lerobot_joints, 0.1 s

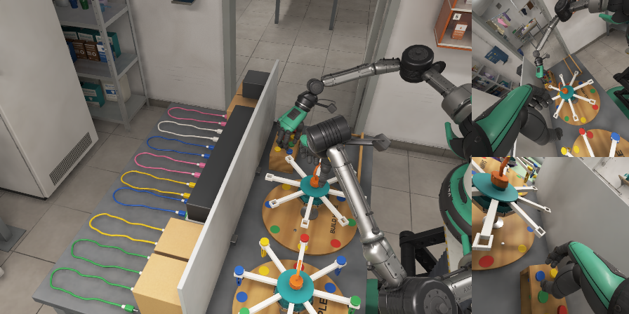R joints 112 55 -122 82 130 -45 -47, 574 -255 115, 1 0 -100, 58 82 1, 32, tips 15 23 124, 24 70 126, 6 70 125, -10 40 66, -22 39 59. L joints 102 47 -60 91 117 -94 -26, 447 136 389, -2 1 -100, -15 99 1, 54, tips 15 -13 124, 21 -81 126, 4 -81 125, -12 -82 122, -28 -83 109. Torso joints 289. Base. Camera 451 790 1023, 22 -70 -68, -96 -29 -1
{"right_j1.pos": 111.8, "right_j2.pos": 54.6, "right_j3.pos": -121.7, "right_j4.pos": 81.7, "right_j5.pos": 129.9, "right_j6.pos": -44.6, "right_j7.pos": -46.8, "right_grip.pos": 33, "right_thumb_x.pos": 14.9, "right_thumb_y.pos": 23.4, "right_thumb_z.pos": 124.5, "right_index_x.pos": 23.5, "right_index_y.pos": 69.9, "right_index_z.pos": 125.5, "right_middle_x.pos": 6.4, "right_middle_y.pos": 70.1, "right_middle_z.pos": 124.8, "right_ring_x.pos": -9.6, "right_ring_y.pos": 40.3, "right_ring_z.pos": 65.8, "right_little_x.pos": -21.6, "right_little_y.pos": 38.9, "right_little_z.pos": 59.2, "left_j1.pos": 102.0, "left_j2.pos": 46.7, "left_j3.pos": -59.9, "left_j4.pos": 90.7, "left_j5.pos": 116.7, "left_j6.pos": -93.9, "left_j7.pos": -26.4, "left_grip.pos": 56, "left_thumb_x.pos": 15.1, "left_thumb_y.pos": -12.6, "left_thumb_z.pos": 124.5, "left_index_x.pos": 21.0, "left_index_y.pos": -81.3, "left_index_z.pos": 125.6, "left_middle_x.pos": 4.1, "left_middle_y.pos": -81.0, "left_middle_z.pos": 125.4, "left_ring_x.pos": -12.4, "left_ring_y.pos": -81.6, "left_ring_z.pos": 121.6, "left_little_x.pos": -27.7, "left_little_y.pos": -83.5, "left_little_z.pos": 109.2, "t1.pos": 289.0, "forward.pos": 0.0, "left.pos": 0.0, "turn_left.pos": 0.0}

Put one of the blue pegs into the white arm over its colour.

{"right_j1.pos": 111.9, "right_j2.pos": 54.7, "right_j3.pos": -121.7, "right_j4.pos": 81.7, "right_j5.pos": 130.0, "right_j6.pos": -44.7, "right_j7.pos": -46.8, "right_grip.pos": 32, "right_thumb_x.pos": 14.7, "right_thumb_y.pos": 23.5, "right_thumb_z.pos": 123.9, "right_index_x.pos": 24.0, "right_index_y.pos": 69.4, "right_index_z.pos": 125.2, "right_middle_x.pos": 6.3, "right_middle_y.pos": 70.3, "right_middle_z.pos": 124.9, "right_ring_x.pos": -9.6, "right_ring_y.pos": 40.3, "right_ring_z.pos": 65.9, "right_little_x.pos": -21.5, "right_little_y.pos": 38.9, "right_little_z.pos": 59.2, "left_j1.pos": 100.7, "left_j2.pos": 36.4, "left_j3.pos": -62.5, "left_j4.pos": 85.2, "left_j5.pos": 116.5, "left_j6.pos": -91.9, "left_j7.pos": -33.2, "left_grip.pos": 56, "left_thumb_x.pos": 15.3, "left_thumb_y.pos": -12.3, "left_thumb_z.pos": 124.5, "left_index_x.pos": 20.9, "left_index_y.pos": -80.8, "left_index_z.pos": 125.6, "left_middle_x.pos": 4.2, "left_middle_y.pos": -81.1, "left_middle_z.pos": 125.3, "left_ring_x.pos": -12.4, "left_ring_y.pos": -81.8, "left_ring_z.pos": 121.7, "left_little_x.pos": -27.7, "left_little_y.pos": -83.7, "left_little_z.pos": 109.2, "t1.pos": 289.2, "forward.pos": 0.0, "left.pos": -0.1, "turn_left.pos": 0.0}
